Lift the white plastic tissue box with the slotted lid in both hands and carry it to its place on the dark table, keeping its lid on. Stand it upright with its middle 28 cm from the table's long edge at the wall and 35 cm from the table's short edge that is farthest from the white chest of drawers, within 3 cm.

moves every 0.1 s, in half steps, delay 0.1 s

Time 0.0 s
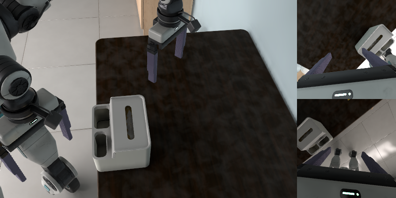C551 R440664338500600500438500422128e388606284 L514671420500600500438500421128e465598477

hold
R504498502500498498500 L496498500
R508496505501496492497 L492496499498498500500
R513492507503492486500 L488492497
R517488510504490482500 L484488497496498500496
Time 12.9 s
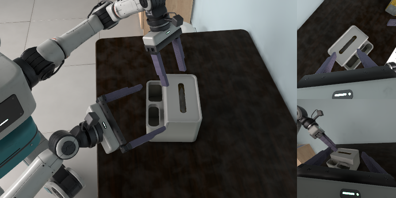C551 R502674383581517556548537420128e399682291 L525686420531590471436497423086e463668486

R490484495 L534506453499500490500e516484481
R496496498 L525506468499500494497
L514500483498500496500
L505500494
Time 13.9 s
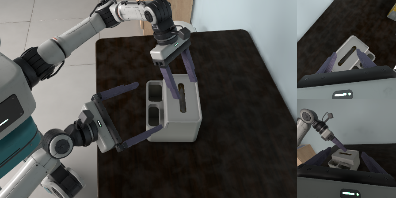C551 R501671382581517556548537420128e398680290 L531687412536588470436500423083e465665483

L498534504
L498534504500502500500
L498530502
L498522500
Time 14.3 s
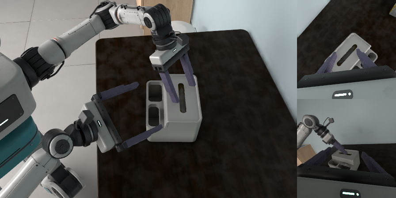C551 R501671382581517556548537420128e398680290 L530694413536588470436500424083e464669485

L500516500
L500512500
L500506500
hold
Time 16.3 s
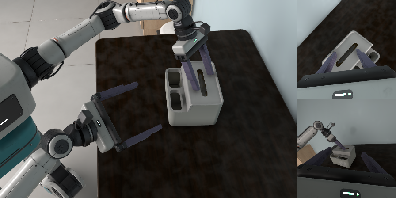C551 R500671382581517556548537420128e398681290 L552697433539588471440500420083e465668484

L559520561502494502500
L555520559502492502500
L551522555
L542522546502494504500
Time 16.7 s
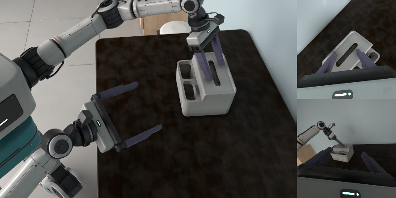C551 R500671382581517556548537420128e398681290 L565697446540587472443500418083e469662478

R504502502 L533520537
L522520526502496502500
hold
L503520510
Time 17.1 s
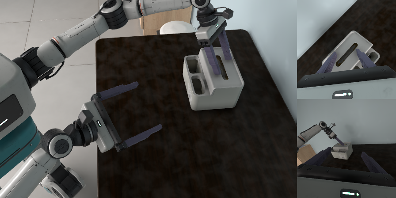C551 R500671382581517556548537420128e398680290 L570697450540588473444500417082e471660474

hold
hold
L502496504502498502519
L499486508502498502540
L488458501500500502540
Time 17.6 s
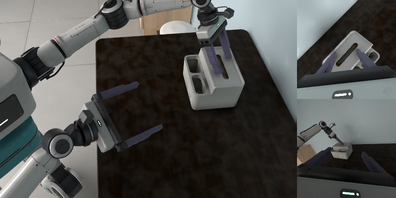C551 R501671382581517556548537420128e398680290 L570696451539588474445500416083e471659474

L470432495500500500540
L449426491500500500540
L428434492500500500522
L428444492
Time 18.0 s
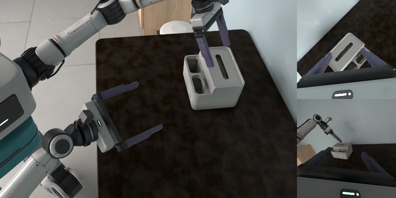C551 R501671383581517557548537420128e398680290 L559681449540588474445500416123e467657479

L437452490
L453466492
L468478495
L484490499
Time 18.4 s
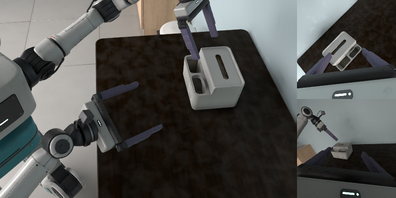C551 R501671382581517556548537420128e398680290 L548672448540588474445500416128e464659483

hold
L500500500
hold
hold
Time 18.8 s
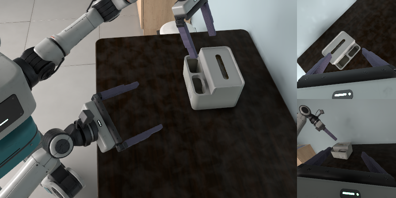C551 R501671382581517556548537420128e398680290 L548672448539588474445500416128e464658483

hold
hold
hold
hold
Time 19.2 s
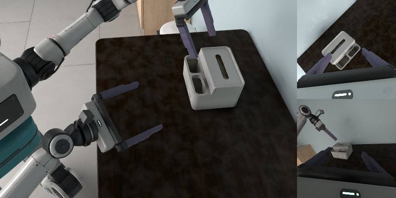C551 R501671382581517556548537420128e398680290 L548672448539588474445500416128e464658483

hold
hold
hold
hold
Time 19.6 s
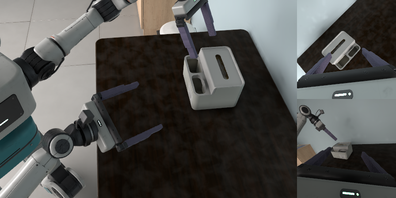C551 R501671382581517556548537420128e398680290 L548672448539588474445500416128e464658483

done
